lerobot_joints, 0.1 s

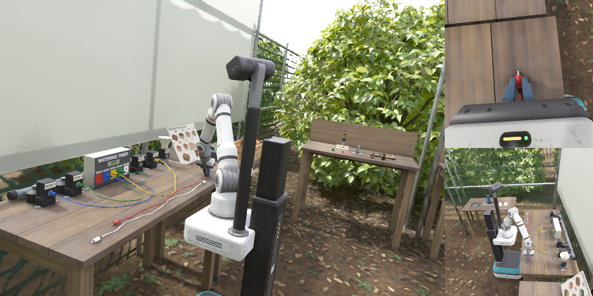R joints 45 29 115 -46 23 82, 402 -432 15, 3 -43 -90, -100 -6 0, 13. Torso joints 438. Base. Camera -535 1355 620, 42 -88 -21, -89 -45 11
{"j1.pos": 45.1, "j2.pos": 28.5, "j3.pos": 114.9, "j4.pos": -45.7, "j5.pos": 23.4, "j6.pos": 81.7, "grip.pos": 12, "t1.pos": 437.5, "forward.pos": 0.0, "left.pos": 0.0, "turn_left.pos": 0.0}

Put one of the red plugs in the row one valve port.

{"j1.pos": 45.2, "j2.pos": 28.7, "j3.pos": 114.9, "j4.pos": -45.8, "j5.pos": 23.6, "j6.pos": 81.7, "grip.pos": 0, "t1.pos": 437.3, "forward.pos": 0.2, "left.pos": 0.0, "turn_left.pos": 0.0}
